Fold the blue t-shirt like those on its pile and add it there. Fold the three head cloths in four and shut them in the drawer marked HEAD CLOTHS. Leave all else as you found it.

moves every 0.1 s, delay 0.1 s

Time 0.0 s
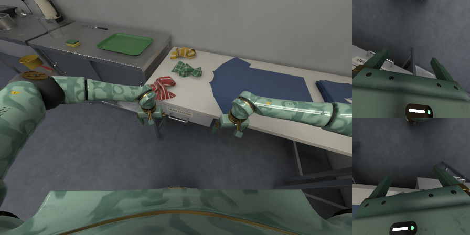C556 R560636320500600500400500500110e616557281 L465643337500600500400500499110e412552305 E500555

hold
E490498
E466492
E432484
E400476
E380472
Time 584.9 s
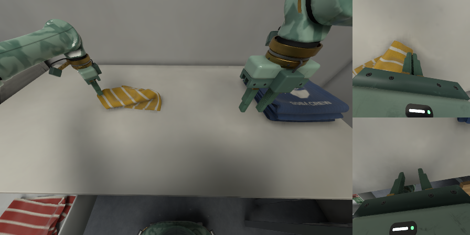C550 R548558306500600499600500500036e612509274 L412584357500600501433499574003e389532288 E500550

L520466494505510501500
L522463493505511501500
L522463493505511501500
L522464492505511501500
L522464492505511501500
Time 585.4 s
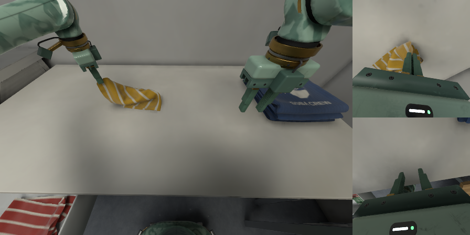C550 R548558306500600499600500500036e612509274 L423565353499599511449490585003e388524286 E500550

L523464491506511500500
L523464490506510501500
L523465489506509502500
L524466489506509502500
L525467488506508502500
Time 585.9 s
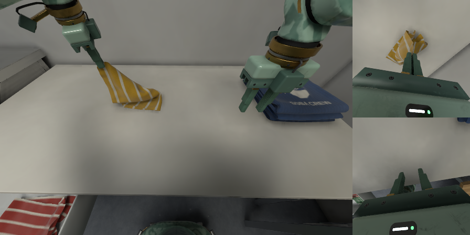C550 R548558306500600499600500500036e612509274 L436546348499597523466478591003e390515284 E500550

L525467487505508502500
L525467486506508502500
L525467486506508502500
L524467486506508503500
L524467485506508503500
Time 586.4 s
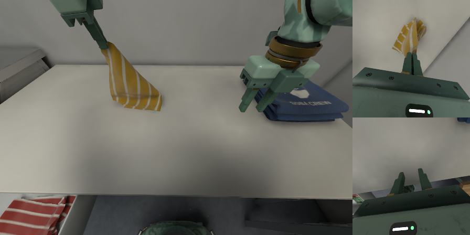C550 R548558306500600499600500500036e612509274 L449529341499594533480467592002e396504283 E500550

L522465485506508502500
L520464486506508502500
L517463486507507502500
L515461487508506502500
L514460487508505502500
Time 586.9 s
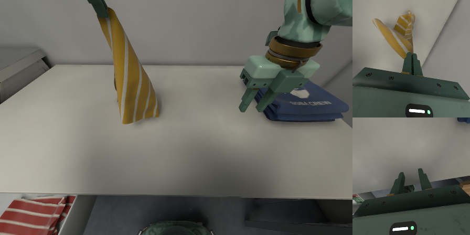C550 R548558306500600499600500500036e612509274 L459509334500589545494455589002e402493280 E500550

L513460488507504502500
L511459488507503502500
L509460489507503501500
L507467491506503501500
L505476493505502501500
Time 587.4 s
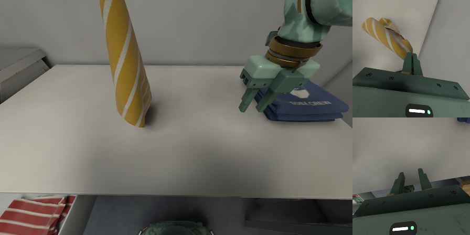C550 R548558306500600499600500500036e612509274 L465489328501583555501445583002e409483274 E500550

L502487497
hold
hold
hold
hold
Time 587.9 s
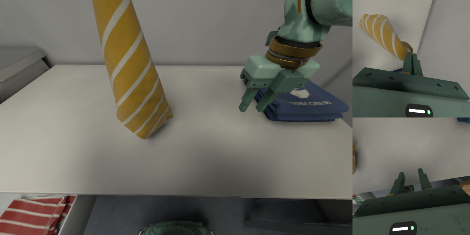C550 R548558306500600499600500500036e612509274 L465486328501582557502443582002e410481273 E500550

hold
hold
hold
hold
hold
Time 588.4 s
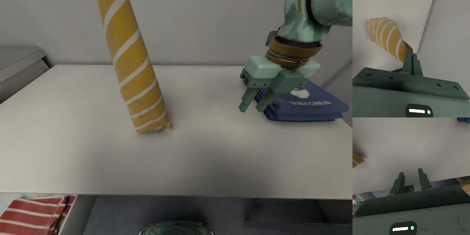C550 R548558306500600499600500500036e612509274 L465486328501582557502443582002e410481273 E500550

hold
hold
hold
hold
hold
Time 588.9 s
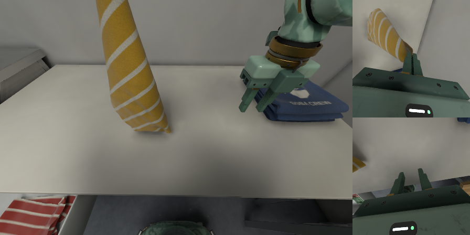C550 R548558306500600499600500500036e612509274 L465486328501582557502443582002e410481273 E500550

hold
hold
hold
hold
hold
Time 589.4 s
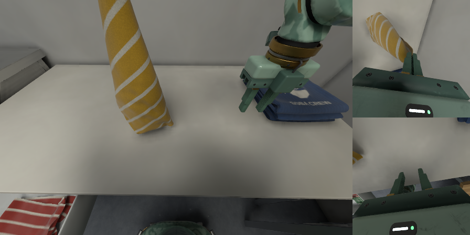C550 R548558306500600499600500500036e612509274 L465486328501582557502443582002e410481273 E500550

hold
hold
hold
hold
hold
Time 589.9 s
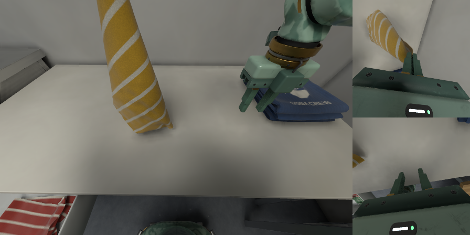C550 R548558306500600499600500500036e612509274 L465486328501582557502443582002e410481273 E500550

hold
hold
hold
hold
hold
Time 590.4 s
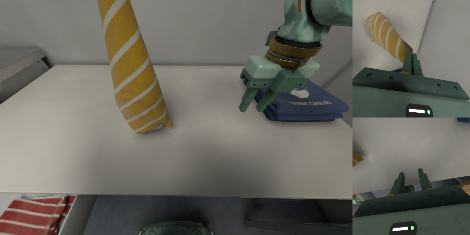C550 R548558306500600499600500500036e612509274 L465486328501582557502443582002e410481273 E500550

hold
hold
hold
hold
hold
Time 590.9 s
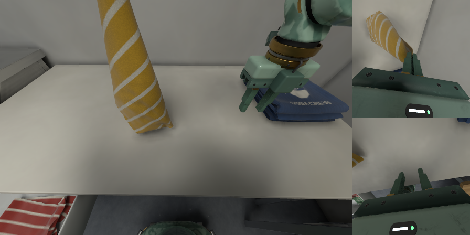C550 R548558306500600499600500500036e612509274 L465486328501582557502443582002e410481273 E500550

hold
hold
hold
hold
hold
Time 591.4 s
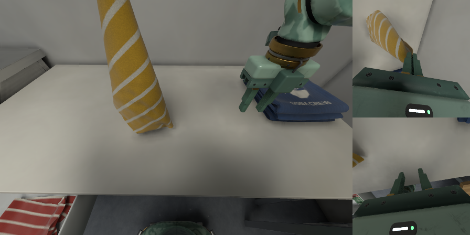C550 R548558306500600499600500500036e612509274 L465486328501582557502443582002e410481273 E500550

hold
hold
hold
hold
hold
hold
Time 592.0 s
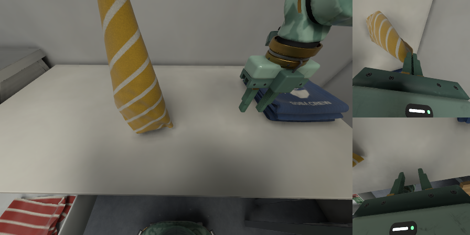C550 R548558306500600499600500500036e612509274 L465486328501582557502443582002e410481273 E500550

hold
hold
hold
hold
hold
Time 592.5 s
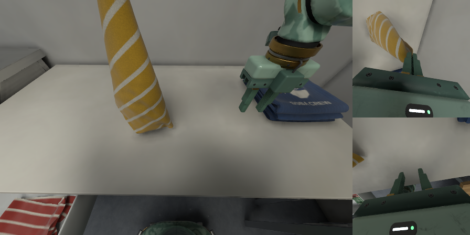C550 R548558306500600499600500500036e612509274 L465486328501582557502443582002e410481273 E500550

hold
L495503497501499500500
L488508495501498500500
L480513493502497501500
L476517492502497501500
L473517490501496501500
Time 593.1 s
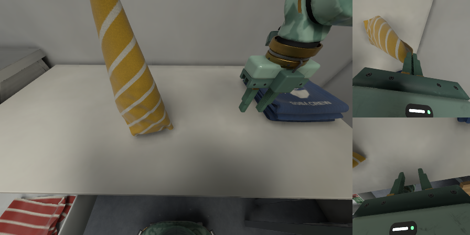C550 R548558306500600499600500500036e612509274 L458491325498580560499440580002e401485271 E500550

L471516490500495501500
L471514489500495502500
L471513489500495502500
L470512488500495502500
L469511488500495501500
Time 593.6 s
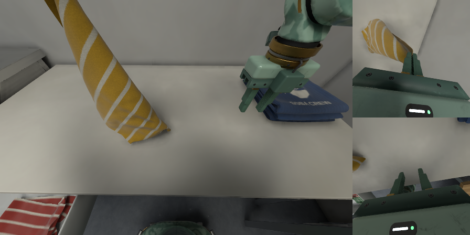C550 R548558306500600499600500500036e612509274 L442499320490579560494439579002e388490264 E500550

L470511488500495501500
L470512488500495502500
L471512488500494502500
L471514488500494501500
L472515487499495501500
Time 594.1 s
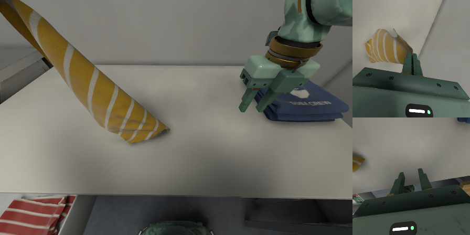C550 R548558306500600499600500500036e612509274 L426506314483579559487438578002e377497255 E500550

L472516487498495501500
L473517488498496501500
L474518488498496501500
L475519487498495501500
L476520487498495501500
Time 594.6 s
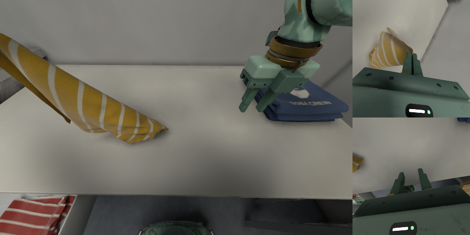C550 R548558306500600499600500500036e612509274 L412516307477580556482441578002e368506247 E500550

L476521487498496501500e487525490
L476522487497496501500e489525491
L477523488497495500500
L479523489498495500500
L480524489497496499500
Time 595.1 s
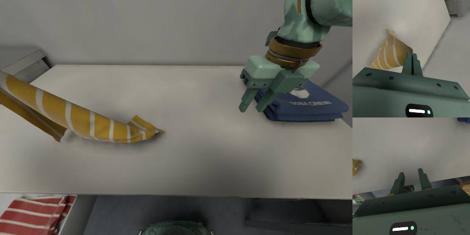C550 R548558306500600499600500500036e612509274 L400529301473582550476443579002e362520240 E500550

L481525489496497498500
L481526489496498498500
L482527489496498498500
L484528489496497498500
L485528490496497498500
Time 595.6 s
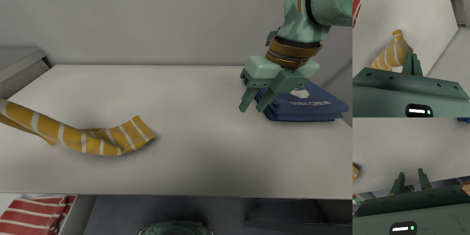C550 R548558306500600499600500500036e612509274 L390543296474586543470450581002e359534231 E500550

Re500500499 L485529490496497498500e499519478
L486528491496498498500
L489523492497498498500
L493516495498498498500
L496509497
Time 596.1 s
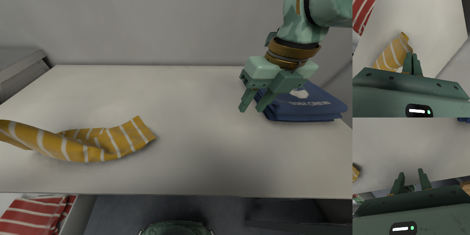C550 R548559306500600499600500500036e612509274 L384557292476590537465456583002e359542221 E500550

hold
hold
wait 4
L501499500
L502499502500501500500 B500500502
L504500504 B500500505
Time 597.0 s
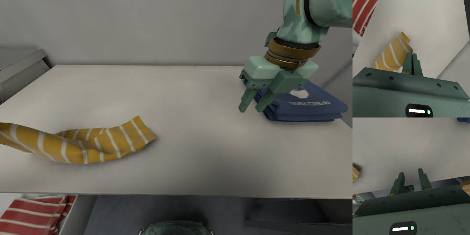C550 R548559306500600499600500500036e612509274 L383557292476590537465457583002e359543221 E500550

L506500506500502500500 B500500508
L508500508500502500500 B500500511
L509499510500503500500 B500500514
L511499512500503500500 B500500516
L513499513500504500500 B500500517
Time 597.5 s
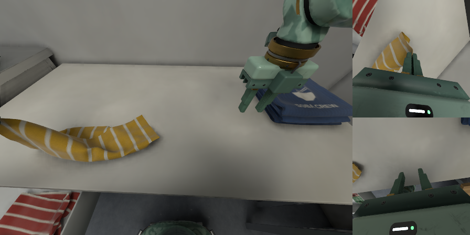C550 R548559306500600499600500500036e611509275 L387558296477590537468457585002e358539226 E500550

L514500514501504500500 B500500519
L515500514501504499500 B500500521
L516500515500505499500 B500500522
L518499515500505500500 B500500523
L518499516500505500500 B500499524
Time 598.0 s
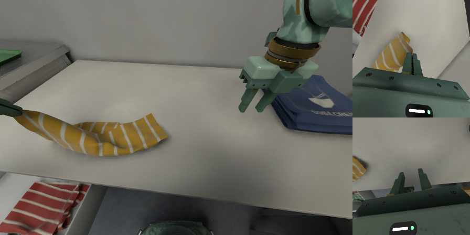C550 R548559306500600499600500500036e611509275 L395558304480590539475457587002e359532234 E500550

L518499515501505500500 B501499524
L518499514501504500500 B501500523
L518500514500504500500 B500500522
L517500513500504499500 B500500521
L517499511501504499500 B500500520
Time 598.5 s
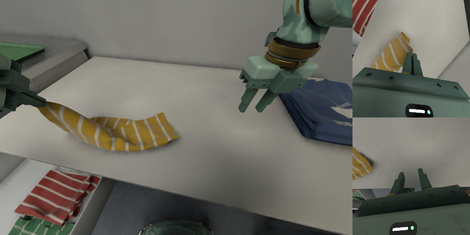C550 R548559306500600499600500500036e611509275 L405558312483590540482457589002e362527245 E500550

L515499511500504500500 B500500519
L514499510500504500500 B500500517
L513499508500503500500 B500500515
L510499506500502500500 B500500512
L508499504500502500500 B500500510
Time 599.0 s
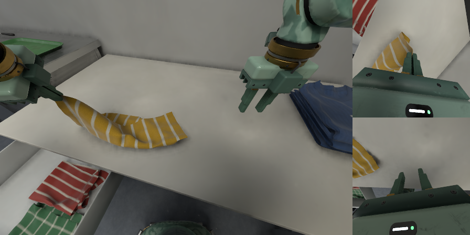C550 R548559306500600499600500500036e611509274 L412558318486590541488457589002e364524252 E500550

L506500503 B500500507
L503500502501501500500 B500500504
hold
hold
hold
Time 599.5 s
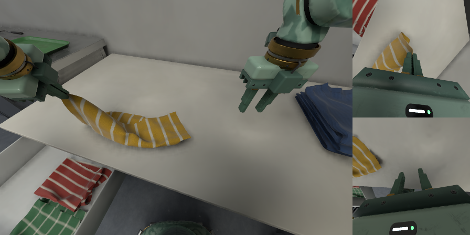C550 R548559306500600499600500500036e612509274 L414558319487590542489456589002e365523254 E500550

hold
R496500504500504500500
R492500508500508500500
R486501513500512500500
R482503517501515500500
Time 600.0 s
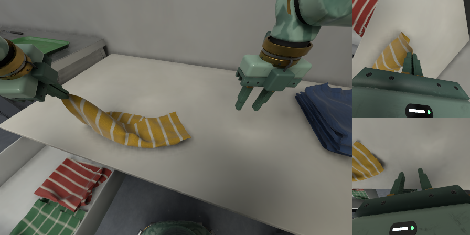C550 R544559309500600499599500490036e608508277 L414558319486590542489456589002e365523254 E500550

R479505518501517500500
R478506518500518500500
R477507517501518500500
R475508517501517500500
R474509517501517500500
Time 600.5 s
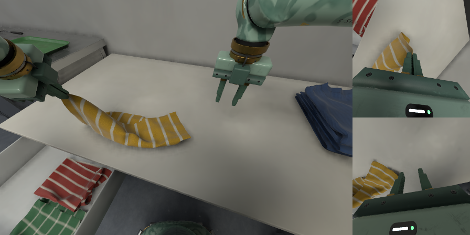C550 R532563319500600499591499459036e596505286 L414558319486590542489456589002e365523254 E500550

R473511516501518500500
R472512516501518500500
R472512516501517501500
R470513515501517501500
R469516515500517500500e466503512
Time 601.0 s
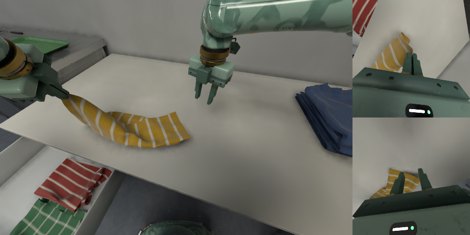C550 R517569328500600500574500432036e580506293 L414558319486590542489456589002e365523254 E500550

R467520514500517500500e462504512
R466523514501517500500
R465526513501517500500
R467526511501516500500
R472522509500512500500
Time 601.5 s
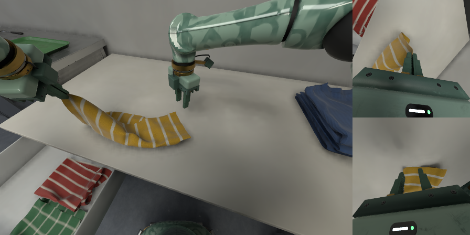C550 R500582336501600499549499413036e559512299 L414558319486590542489456589002e365523254 E500550

R480516506500509501500
R489508503501505501500
hold
hold
hold
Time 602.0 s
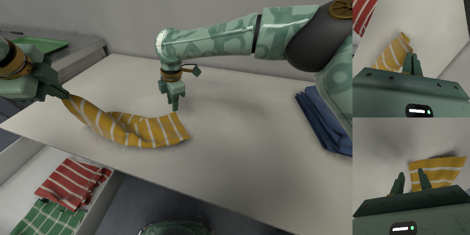C550 R494586338500600499542499409036e553515300 L414558319487590542489456589002e365523254 E500550

hold
hold
hold
R501499499
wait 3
R500504499
R500510499
